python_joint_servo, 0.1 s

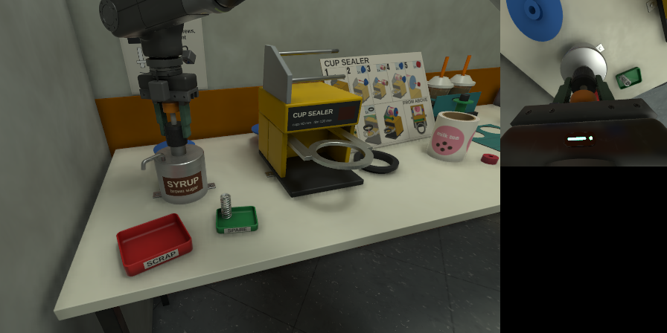R joints -7 67 33 0 80 74, 789 21 161, 0 0 -100, -92 -38 0, 44. Torso joints 486. Camera 305 355 372, 55 -68 -48, -78 -62 -2
arm.servo_j([-0.118, 1.172, 0.576, 0.003, 1.390, 1.295])
arm.gripper.move(0.044)
torso.move(0.486)

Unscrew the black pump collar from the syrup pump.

arm.servo_j([-0.119, 1.168, 0.573, 0.004, 1.400, 0.815])
arm.gripper.move(0.034)
